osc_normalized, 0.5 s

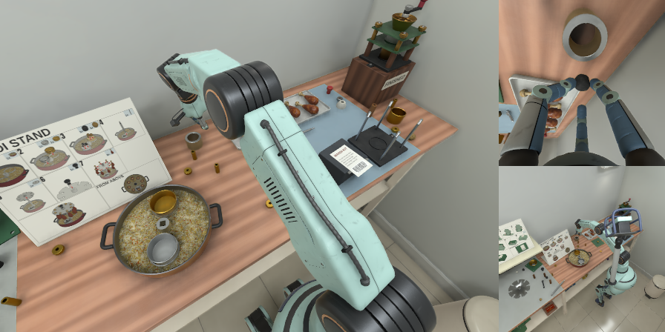R 683 -32 80, 18 -25 -95, 96 -15 23, 40, tips 0 -19 149, 14 15 155, -39 22 147. Base. Head -32 52. Camera 37 170 650, 52 -33 -79, -53 -85 0

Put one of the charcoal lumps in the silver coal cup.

[-0.424, 0.276, 0.212, 0.010, 0.021, -0.561, 0.64, 0.000, 0.000, 0.000, 0.000, 0.000, 0.000, 0.000, 0.000, 0.000, 0.000, 0.000, 0.000, 0.000, 0.000]
